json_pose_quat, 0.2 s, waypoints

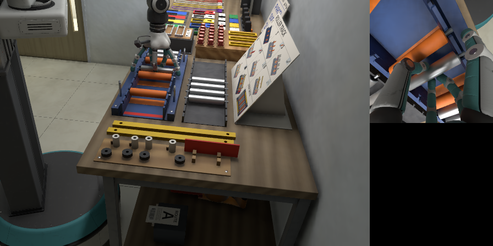R 479 -51 849, -2 -7 -100, 37 93 -7, 24, tips 0 -21 146, 89 -29 145, 10 16 145, -10 16 145, -89 -29 145. Base. Camera 221 -1242 1425, 26 78 -56, 96 -27 6
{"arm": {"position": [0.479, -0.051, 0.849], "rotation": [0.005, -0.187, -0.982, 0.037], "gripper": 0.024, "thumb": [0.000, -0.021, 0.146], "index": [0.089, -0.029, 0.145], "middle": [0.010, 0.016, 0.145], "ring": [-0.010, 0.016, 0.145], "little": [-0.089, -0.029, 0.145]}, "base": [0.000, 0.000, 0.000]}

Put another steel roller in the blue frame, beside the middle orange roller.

{"arm": {"position": [0.479, -0.050, 0.847], "rotation": [0.006, -0.187, -0.982, 0.037], "gripper": 0.009, "thumb": [0.000, 0.001, 0.132], "middle": [0.010, 0.000, 0.138], "ring": [-0.010, -0.002, 0.137], "little": [-0.090, -0.029, 0.145]}}
